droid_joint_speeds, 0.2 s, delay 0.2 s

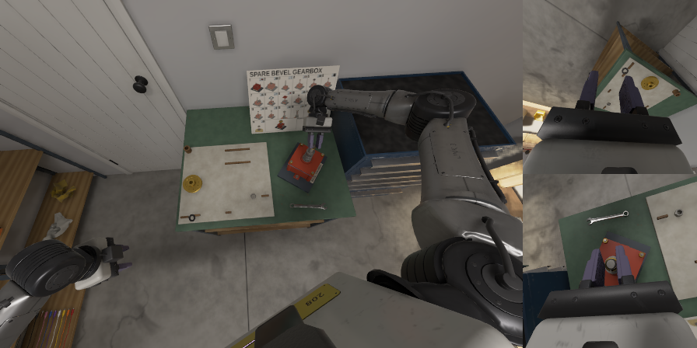R joints 73 57 -100 77 -57 98 -135, 430 -382 1037, -65 38 -65, 49 87 1, 21. L joints 41 71 -52 132 73 -92 -37, 360 330 1098, 0 0 -100, 100 -4 0, 36. Torso joints 584. Base. Head -28 68. Camera 210 -27 1628, 33 -18 -93, -47 -88 0

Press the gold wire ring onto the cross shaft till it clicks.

[-0.08, -0.06, 0.00, -0.10, -0.02, -0.05, -0.07, 0.86, 0.00, 0.00, 0.00, 0.00, 0.00, 0.00, 0.00, 0.62, 0.000, 0.000, 0.000, 0.00, 0.00, 0.00]
